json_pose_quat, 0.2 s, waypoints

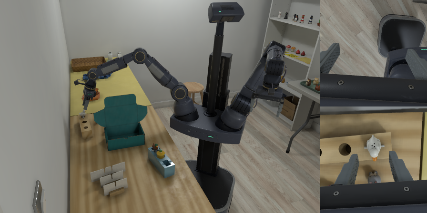R 356 -738 135, 26 -25 -94, -70 -71 -1, 50. L 304 325 320, 0 0 -100, 0 -100 0, 110. Base. Camera 1485 307 917, -80 -36 -47, -41 91 1
{"right": {"position": [0.356, -0.738, 0.135], "rotation": [0.066, 0.910, -0.374, 0.168], "gripper": 0.050}, "left": {"position": [0.304, 0.325, 0.320], "rotation": [0.000, -1.000, 0.000, 0.001], "gripper": 0.110}, "base": [0.000, 0.000, 0.000]}

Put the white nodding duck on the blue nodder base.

{"right": {"position": [0.357, -0.740, 0.126]}, "base": [0.000, 0.000, 0.001]}
